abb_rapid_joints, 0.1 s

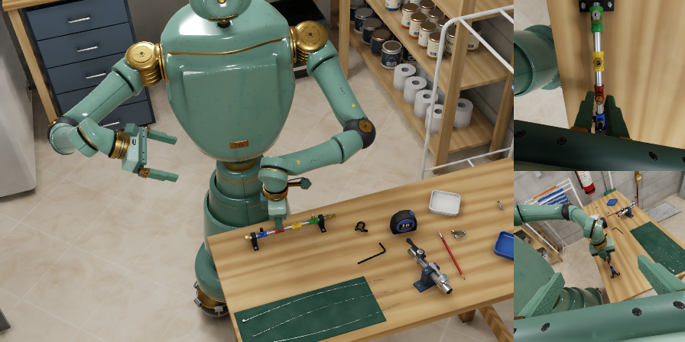R joints 76 51 -41 96 -87 101 -68, 475 -176 389, -4 86 -52, 99 -3 -13, 110. L joints 66 23 -73 98 104 -121 15, 449 79 66, 0 1 -100, 99 -11 -1, 17. Torso joints 340. Base. Camera 1667 -34 1456, -72 4 -69, 12 99 -7
T_ROB_R: MoveAbsJ [75.8,51.0,-40.8,95.6,-86.7,101.3,-67.9], vmax, fine, tool0;
T_ROB_R: g_MoveTo 110.0;
T_ROB_L: MoveAbsJ [65.5,22.5,-72.8,97.8,103.6,-121.4,14.7], vmax, fine, tool0;
T_ROB_L: g_MoveTo 16.6;
Set_torso [339.9];
Set_base [0.0,0.0,0.0];

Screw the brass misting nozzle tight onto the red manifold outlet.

T_ROB_R: MoveAbsJ [76.1,51.0,-40.7,95.6,-86.6,101.5,-67.8], vmax, fine, tool0;
T_ROB_L: MoveAbsJ [67.4,23.1,-74.9,97.7,104.4,-119.1,41.9], vmax, fine, tool0;
Set_torso [338.5];
